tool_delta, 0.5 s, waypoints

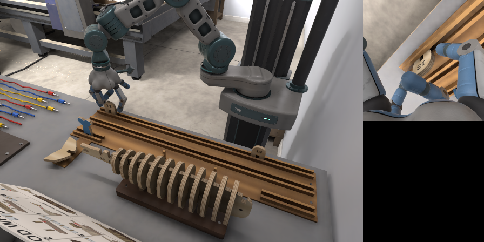R -262 531 745, 1 100 0, -39 0 -92, 84, tips 0 -126 136, 43 0 158, 0 -23 98, -44 0 158. Base. Camera 578, 2 63 78, 100 -3 0

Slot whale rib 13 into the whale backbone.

R500500506500500500499t500500500i491500501m500500501r509500501 B500500500
